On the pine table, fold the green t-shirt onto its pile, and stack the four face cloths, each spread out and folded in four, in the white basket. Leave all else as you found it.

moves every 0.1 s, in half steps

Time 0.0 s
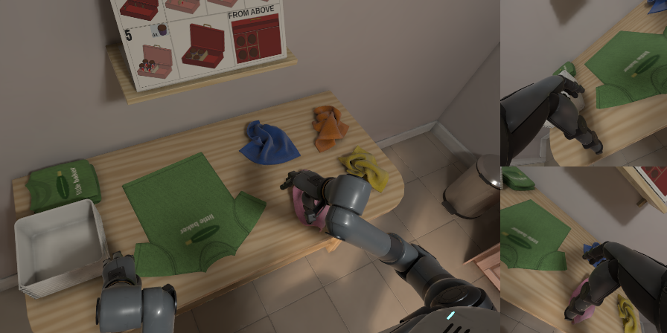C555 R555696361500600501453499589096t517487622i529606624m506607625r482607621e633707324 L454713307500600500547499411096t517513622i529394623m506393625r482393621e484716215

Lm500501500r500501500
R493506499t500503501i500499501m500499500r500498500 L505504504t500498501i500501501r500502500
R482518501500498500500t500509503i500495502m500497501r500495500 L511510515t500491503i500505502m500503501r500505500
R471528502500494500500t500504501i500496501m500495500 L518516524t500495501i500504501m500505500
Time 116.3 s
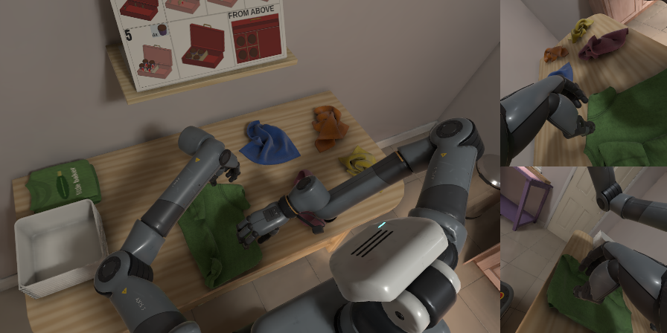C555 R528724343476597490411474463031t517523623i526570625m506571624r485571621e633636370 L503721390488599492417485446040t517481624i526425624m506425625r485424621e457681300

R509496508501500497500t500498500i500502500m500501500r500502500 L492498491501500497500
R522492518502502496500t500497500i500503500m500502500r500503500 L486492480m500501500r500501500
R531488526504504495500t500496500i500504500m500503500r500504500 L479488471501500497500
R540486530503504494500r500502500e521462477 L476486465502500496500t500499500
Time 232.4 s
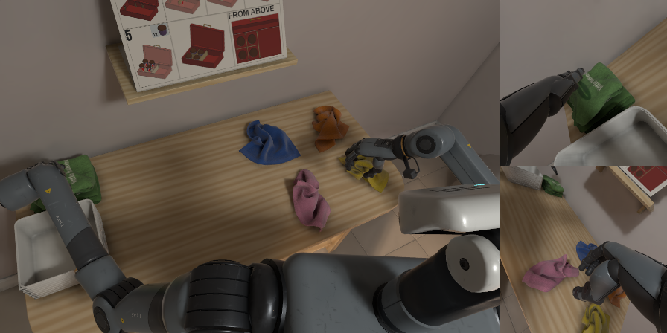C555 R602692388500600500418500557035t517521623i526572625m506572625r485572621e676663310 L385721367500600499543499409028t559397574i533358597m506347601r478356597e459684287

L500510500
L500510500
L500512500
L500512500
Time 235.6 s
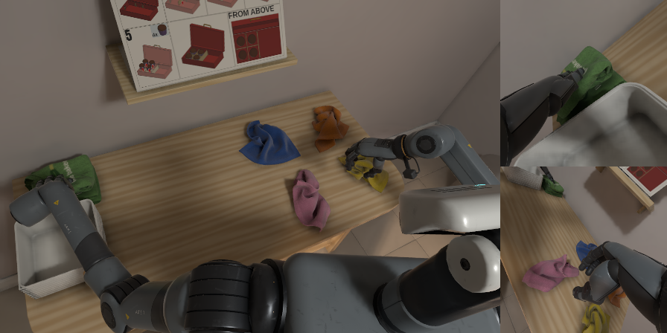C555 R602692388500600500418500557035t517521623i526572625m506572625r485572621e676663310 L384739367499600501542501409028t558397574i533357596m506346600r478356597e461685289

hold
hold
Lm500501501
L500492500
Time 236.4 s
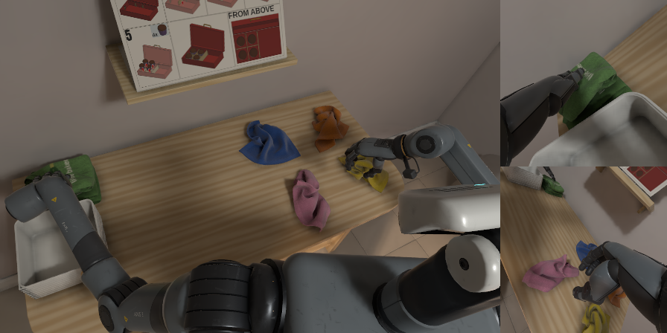C555 R602692388500600500418500557035t517521623i526572625m506572625r485572621e676663310 L384733367500600500542500409028t558397574i533357596m506347602r478356597e461685287

L505464504
L505472504
L506482503
L513490507
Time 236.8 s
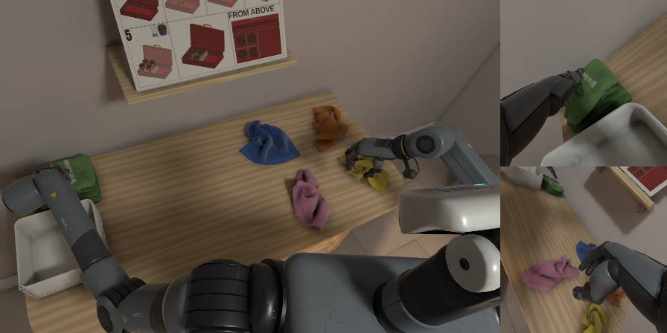C555 R602692388500600500418500557035t517521623i526572625m506572625r485572621e676663310 L386727368500600500542500409028t558397574i533357596m506347601r478356597e460685287

L520496511
L533500518e520514507
L543500524
L548500528
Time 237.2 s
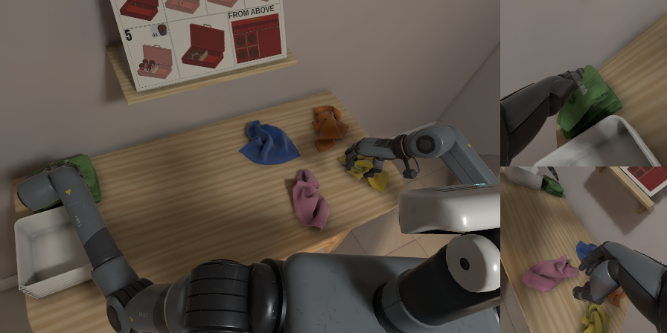C555 R602692388500600500418500557035t517521623i526572625m506572625r485572621e676663310 L393727372500600500542500409028t558397574i533357596m506347601r478356597e464687288

L545500527
L538500522
L528500516
L517504509
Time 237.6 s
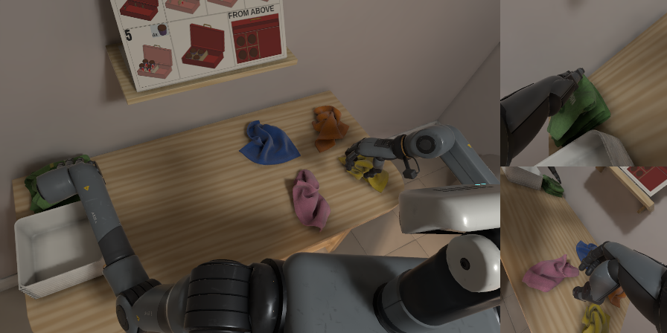C555 R602692388500600500418500557035t517521623i526572625m506572625r485572621e676663310 L401727377500600500542500409028t558397574i533357596m506347601r478356597e468690288

L506506503
L504512500
L504518500
L504522502
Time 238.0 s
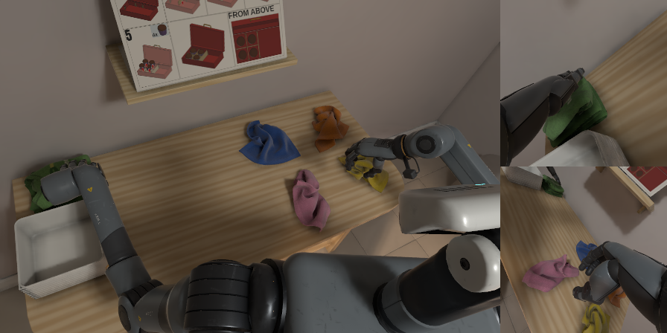C555 R602692388500600500418500557035t517521623i526572625m506572625r485572621e676663310 L402730377500600500542500409028t558397574i533357596m506347601r478356597e468691288

L504524502
L504526502
L503526501
L502522503
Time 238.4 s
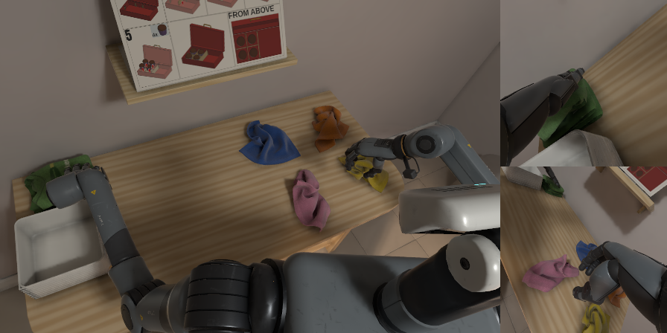C555 R602692388500600500418500557035t517521623i526572625m506572625r485572621e676663310 L402736377500600500542500409028t558397574i533357596m506347601r478356597e470691289

L501520502
L503518501
L502514499
hold
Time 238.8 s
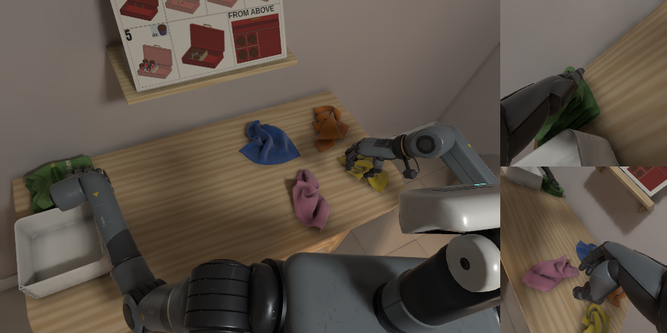C555 R602692388500600500418500557035t517521623i526572625m506572625r485572621e676663310 L403739378500600500542500409028t558397574i533357596m506347601r478356597e470692289

hold
Lm500500501
hold
hold
L502494499
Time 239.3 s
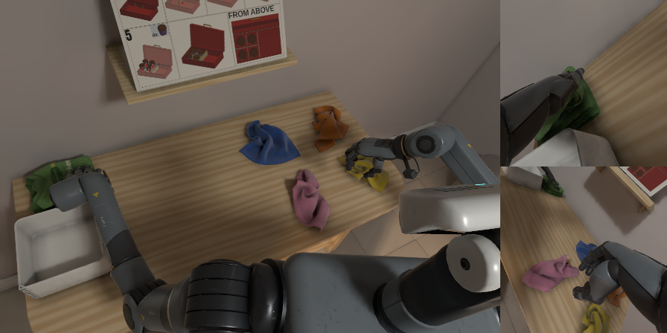C555 R602692388500600500418500557035t517521623i526572625m506572625r485572621e676663310 L403739378500600500542500409028t558397574i533357596m506347601r478355597e470692289

L502486499r500501500
L502478499
L502470499
L503466498r500499500
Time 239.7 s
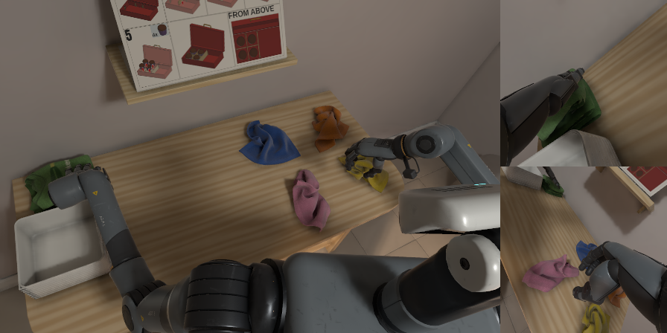C555 R602692388500600500418500557035t517521623i526572625m506572625r485572621e676663310 L403735377500600500542500409028t558397574i533357596m506347602r478357597e470692288

L504462500
L505462497
L505462497
L504464495r500500499
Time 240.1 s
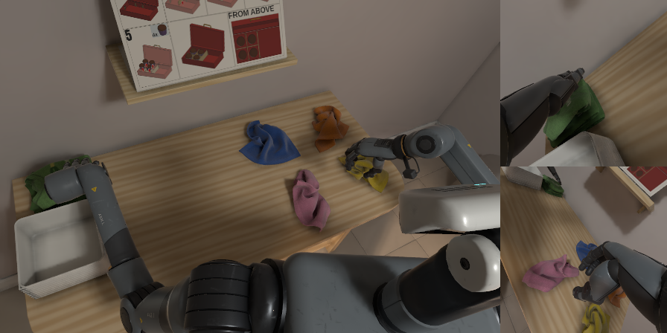C555 R602692388500600500418500557035t517521623i526572625m506572625r485572621e676663310 L404727377500600500542500409028t558397574i533357596m506347602r478355597e469691287

L507464496
L510466494r500500499
L512468493
L517470490498502501500r500500501
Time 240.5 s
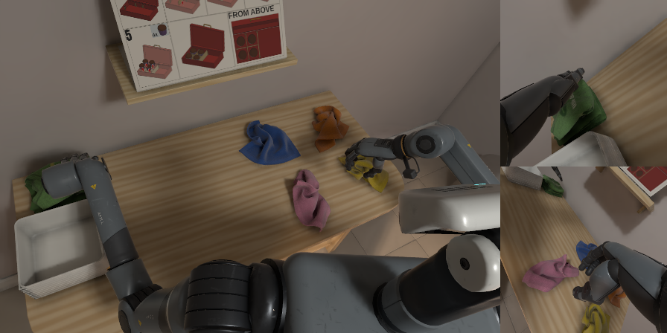C555 R602692388500600500418500557035t517521623i526572625m506572625r485572621e676663310 L406719376500600500542500409028t558397574i533357596m506347602r478356596e469691286

L524468486
L531468482499504498500
L535468480
L536470478500504500500r500499499
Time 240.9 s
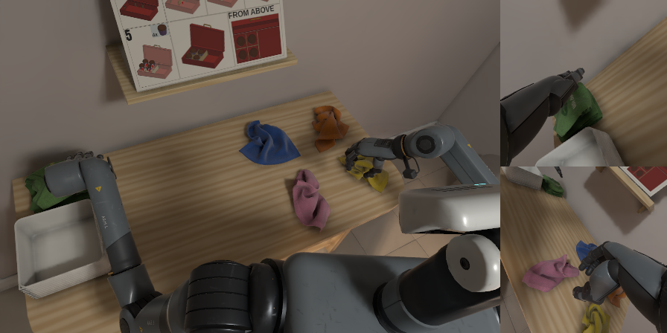C555 R602692388500600500418500557035t517521623i526572625m506572625r485572621e676663310 L413712372500600499540499408028t558397574i533357596m506347602r478355597e470692282

L537472477500506500500
L538474474
L541476475499506498500r500499499
L540478477499506498500
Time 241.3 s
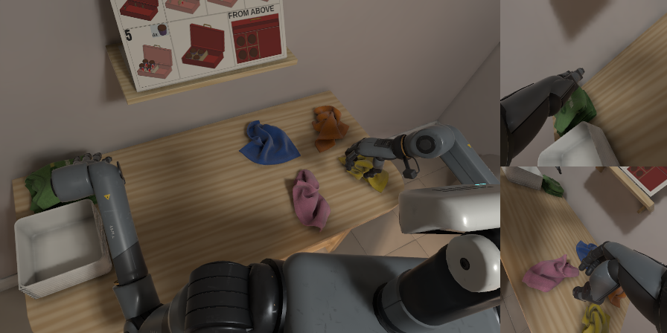C555 R602692388500600500418500557035t517521623i526572625m506572625r485572621e676663310 L421707367500600500537500407028t558397574i533357596m506347602r478354596e473694276

L538482478500506500500
L536486478500504500500
L536488478499504498500
L537488477499506498500
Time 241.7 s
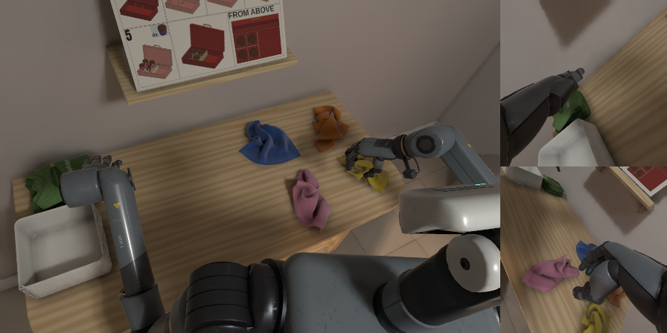C555 R602692388500600500418500557035t517521623i526572625m506572625r485572621e676663310 L429703362500600500533500406028t558397574i533357596m506347602r478354595e477695271

L539490476499506498500
L538490474500506500500
L540492473500506500500
L540492473499508498500
